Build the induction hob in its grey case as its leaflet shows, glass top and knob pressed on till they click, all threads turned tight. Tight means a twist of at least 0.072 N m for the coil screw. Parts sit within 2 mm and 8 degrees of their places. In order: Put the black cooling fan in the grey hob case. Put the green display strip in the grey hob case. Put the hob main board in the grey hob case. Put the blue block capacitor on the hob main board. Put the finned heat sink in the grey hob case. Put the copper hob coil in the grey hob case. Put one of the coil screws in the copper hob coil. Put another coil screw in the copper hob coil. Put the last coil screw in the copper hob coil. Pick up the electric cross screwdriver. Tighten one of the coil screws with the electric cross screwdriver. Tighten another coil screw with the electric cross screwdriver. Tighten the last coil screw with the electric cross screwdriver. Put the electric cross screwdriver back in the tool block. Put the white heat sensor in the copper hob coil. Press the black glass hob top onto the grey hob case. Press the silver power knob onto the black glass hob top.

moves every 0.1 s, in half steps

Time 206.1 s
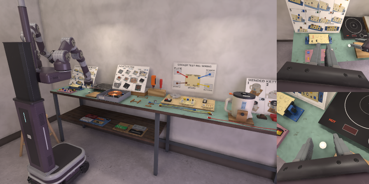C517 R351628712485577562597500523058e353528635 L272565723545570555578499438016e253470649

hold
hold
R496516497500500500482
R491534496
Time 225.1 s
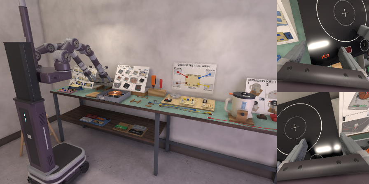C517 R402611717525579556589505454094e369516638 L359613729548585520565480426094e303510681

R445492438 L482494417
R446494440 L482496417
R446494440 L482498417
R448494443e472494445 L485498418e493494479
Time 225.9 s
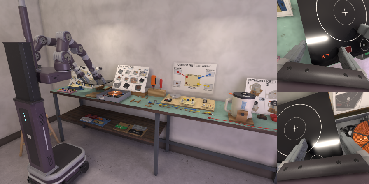C517 R391611694525579555589504454094e360514617 L347613704547586520566480427094e298502667

R459492474505498504500 L505496461
R467494488 L511494474
R478492505
hold
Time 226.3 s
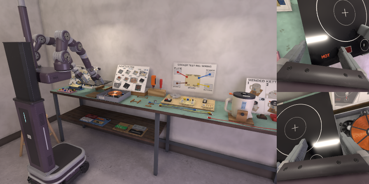C517 R388611689525579556589504454094e359510617 L344613700547586519565481427094e297501665

hold
hold
hold
hold
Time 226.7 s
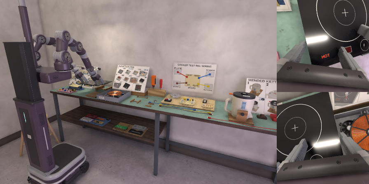C517 R388611689525579556589504454094e359510617 L345613700547586519565481427094e297501665

B500498500
B500496500
L520494492 B500494500
B499493499
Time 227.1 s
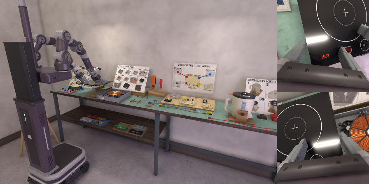C517 R389611688525579555589504454094e360510616 L346613700547586519565480427094e298501665

B499492499
B499491499
B499490500
B499490500
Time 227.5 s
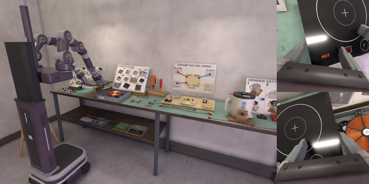C517 R393611686525579555589504454094e364510614 L349613698547586519565481427094e301501663

B499490499
B500490499
B500490499
B499490500
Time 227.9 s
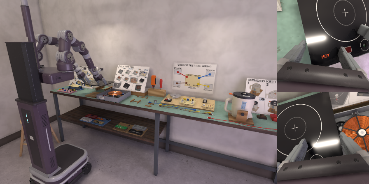C517 R397611683525579555588504454094e367510612 L353613696547586519565481427094e305501661

B499491500
B499492499
B500494499
B500495500
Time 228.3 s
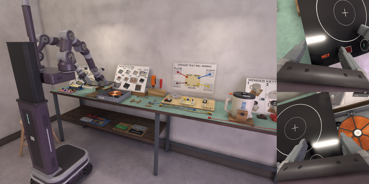C517 R400611681525579555588505453094e370510610 L356613693547586519565481426094e308501659

R478490514
hold
B500498500
B499496499
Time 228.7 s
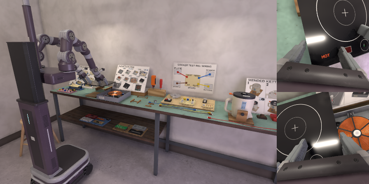C517 R400611681525579555588504453094e371510610 L357613693547586519565480426094e309501658

B499494499
B499492499
B500491500
B500492500
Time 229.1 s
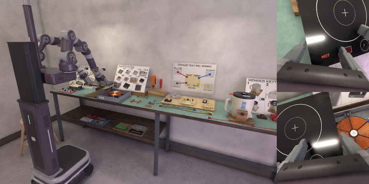C517 R403611679525579555588504453094e374510608 L360613691547586519565481426094e312501657

B500493500
hold
hold
hold
